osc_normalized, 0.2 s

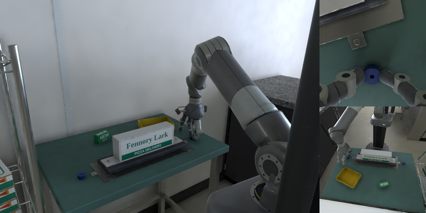R 698 -185 25, 1 0 -100, 98 -21 1, 21, tips 0 -24 175, 30 95 176, 0 20 178, -30 99 175. Camera -266 528 591, 83 -45 -33, -47 -88 1

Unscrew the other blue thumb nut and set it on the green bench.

[-0.004, 0.000, -0.003, 0.000, 0.000, 0.000, 0.68, 0.000, -0.040, 0.007, 0.000, 0.000, 0.000, 0.000, 0.059, 0.013, 0.000, 0.000, 0.000]
